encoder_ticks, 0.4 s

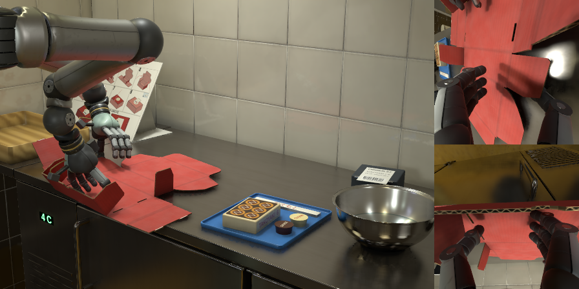R joints 87 9 -119 112 -72 -38 107, 463 -38 37, 43 -3 -90, 6 100 -1, 82, tips 0 -51 145, 23 49 147, 0 49 147, -23 50 147. L joints 80 10 -126 28 -47 66 36, 650 118 46, -22 -61 -76, -2 79 -62, 72, tips 0 46 145, 23 -44 147, 0 -44 147, -23 -44 147. Torso joints 821. Base. Camera -558 -1325 632, 73 63 -28, 65 -76 0
3036,2153,697,3320,1232,1610,3265,82,0,-51,145,23,49,147,0,49,147,-23,50,147,2953,2164,610,2364,1519,2802,2453,72,0,46,145,23,-44,147,0,-44,147,-23,-44,147,821,0,0,2048

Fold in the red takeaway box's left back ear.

3045,2193,743,3246,1271,1760,3129,82,0,-51,145,23,49,147,0,50,147,-23,49,147,2952,2163,608,2363,1520,2803,2454,73,0,46,145,23,-44,147,0,-44,147,-23,-44,147,821,0,0,2048
